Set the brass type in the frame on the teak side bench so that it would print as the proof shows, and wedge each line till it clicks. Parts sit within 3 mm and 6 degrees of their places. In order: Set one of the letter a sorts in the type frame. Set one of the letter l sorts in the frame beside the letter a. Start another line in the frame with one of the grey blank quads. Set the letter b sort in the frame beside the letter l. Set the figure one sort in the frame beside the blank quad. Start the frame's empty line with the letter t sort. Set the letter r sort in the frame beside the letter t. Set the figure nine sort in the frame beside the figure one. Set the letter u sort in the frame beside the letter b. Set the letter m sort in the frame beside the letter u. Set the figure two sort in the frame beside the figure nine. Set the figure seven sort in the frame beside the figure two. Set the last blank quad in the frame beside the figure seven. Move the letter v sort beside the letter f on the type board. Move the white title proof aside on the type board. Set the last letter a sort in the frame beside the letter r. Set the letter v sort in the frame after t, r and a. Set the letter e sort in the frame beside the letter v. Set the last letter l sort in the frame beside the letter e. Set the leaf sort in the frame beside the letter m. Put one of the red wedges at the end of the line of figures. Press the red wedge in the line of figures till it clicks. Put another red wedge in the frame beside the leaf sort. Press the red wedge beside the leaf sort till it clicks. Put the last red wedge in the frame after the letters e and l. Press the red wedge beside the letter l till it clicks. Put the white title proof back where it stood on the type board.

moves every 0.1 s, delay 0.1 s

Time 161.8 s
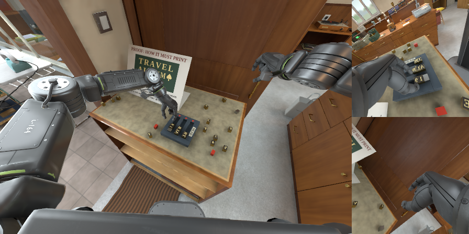C550 R574561348502588547504453588019t512517604i512561605m506536563r491534555l482532550e626541253 L492614341494596474402500520018t513482604i513439605m506464562r491466554l481466548e420556307

L467499511501474502500l501500501e468493485
L466500512500474502500e471491484
L465500513500475503500l501500501
L463501514501475503500
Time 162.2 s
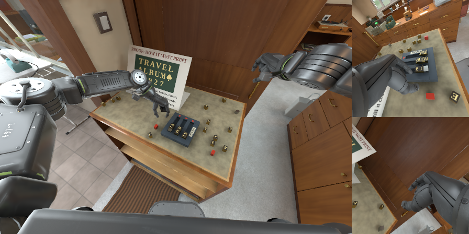C550 R574561348502588547504453588019t512517604i512561605m506536563r491534555l482532550e626541253 L482614345500597474400498491018t513482604i513439605m506464562r491466555l482466549e409553302

L462500516501475503500
L461501516502474503500l500501501
L461501517502474504500
L460502518502475504500e484492487
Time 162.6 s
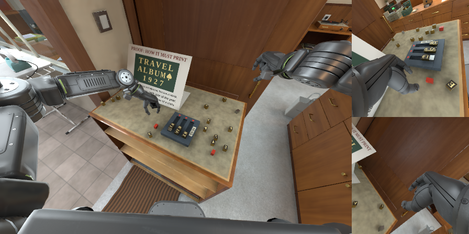C550 R574560348503588547504453588019t512517604i512561605m506536563r491534555l482532550e626541253 L470614350504597476407495464018t513482604i513439605m506464562r491466555l482467550e402550297

L460501519502475504500e486489487
L460501519502475504500
L459502519503475505500
L459502520503475505500
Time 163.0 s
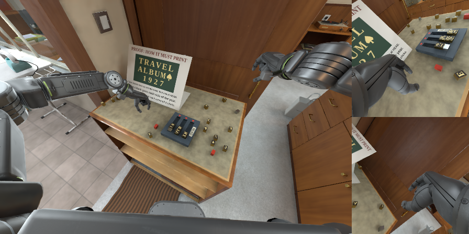C550 R574561348503588547504453588019t512517604i512561605m506536563r491534555l482532550e626541253 L457615357506598479421492439018t513482604i513439605m506464562r491466555l482467550e397548293

L459501520503475505500
L459501521503475505500
L459501521503475505500e495499495
L460501521503475505500e496501496
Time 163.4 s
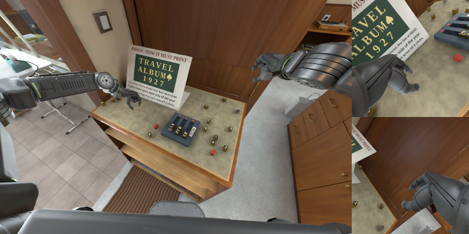C550 R574561348503588547504453588019t512517604i512561605m506536563r491534555l482532550e626541253 L444616364506598483442490419018t513482604i513439605m506464562r491466555l482467550e395546290

L460501521504475504500e496504497
L461502522504475504500e499504500
L461502522504475504500e500504500
L461502522504474504500e502505503
